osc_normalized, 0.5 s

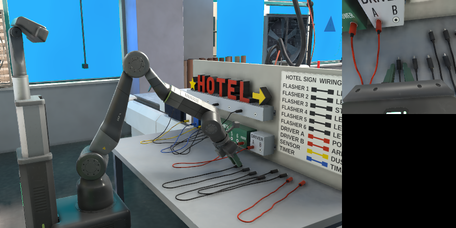R 610 -225 885, 57 0 -82, -1 -100 0, 21. Base. Camera -210 -1261 1383, 44 87 -21, 89 -45 -2

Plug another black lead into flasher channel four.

[0.031, 0.000, -0.049, -0.005, 0.001, -0.009, 0.99, 0.000, 0.000, 0.000]
